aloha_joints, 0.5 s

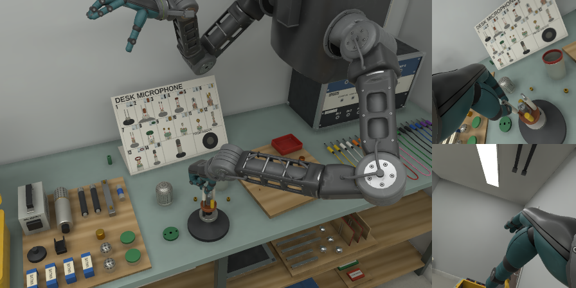R joints 36 15 -29 128 -6 -67 44, 583 -62 629, 76 30 -57, 61 -7 79, 96, tips 15 -12 123, 21 106 124, 4 106 125, -13 107 122. L joints 32 54 -64 111 72 -43 -31, 413 123 185, 2 -5 -100, -28 96 -5, 0, tips 16 -36 124, 16 -58 126, 7 -44 65, -10 -41 58. Torso joints 603. Base. Camera 734 885 1009, -33 -71 -62, -91 41 2
[0.564, 0.941, -1.111, 1.934, 1.255, -0.758, -0.537, 0.00, 0.016, -0.036, 0.124, 0.016, -0.058, 0.126, 0.007, -0.044, 0.065, -0.010, -0.041, 0.058, 0.623, 0.262, -0.509, 2.226, -0.105, -1.166, 0.771, 1.00, 0.015, -0.012, 0.123, 0.021, 0.106, 0.124, 0.004, 0.106, 0.125, -0.013, 0.107, 0.122, 0.603, 0.000, 0.000, 0.000]

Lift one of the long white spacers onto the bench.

[0.650, 1.032, -1.070, 2.132, 1.275, -0.861, -0.381, 0.00, 0.016, -0.043, 0.122, 0.017, -0.051, 0.124, 0.007, -0.045, 0.065, -0.010, -0.042, 0.058, 0.625, 0.262, -0.509, 2.226, -0.104, -1.168, 0.770, 1.00, 0.015, -0.012, 0.123, 0.021, 0.106, 0.124, 0.004, 0.106, 0.125, -0.013, 0.107, 0.122, 0.603, 0.000, 0.000, 0.000]
